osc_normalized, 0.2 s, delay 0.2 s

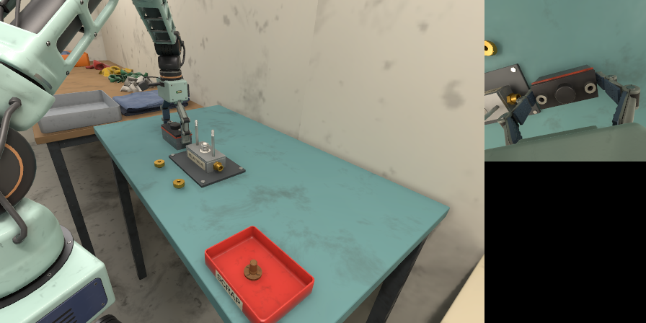R 563 243 879, -1 0 -100, 34 94 0, 128. Base. Camera -9 -376 1220, 75 46 -47, 54 -84 3

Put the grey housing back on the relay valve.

[0.001, -0.005, -0.001, 0.000, 0.000, 0.000, -0.54, 0.000, 0.000, 0.000]
